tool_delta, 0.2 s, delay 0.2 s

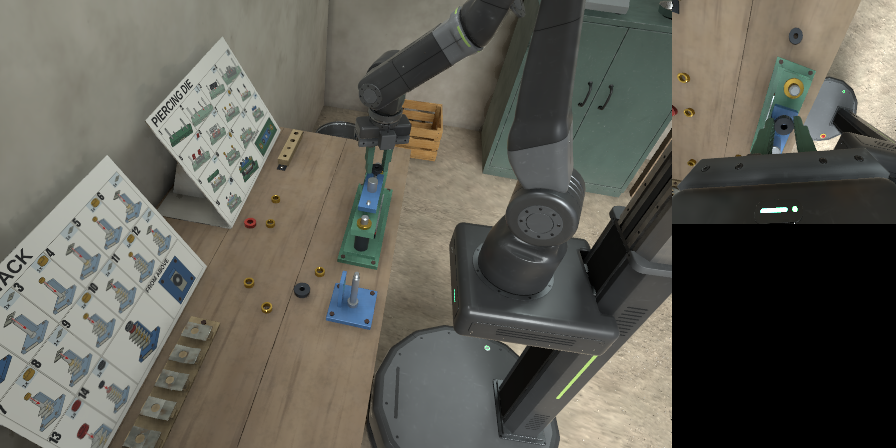R 131 635 837, 0 100 1, 98 0 20, 27. Base. Camera 775, 4 70 71, 100 -6 0

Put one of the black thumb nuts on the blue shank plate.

R501500508501499500491 B500500500
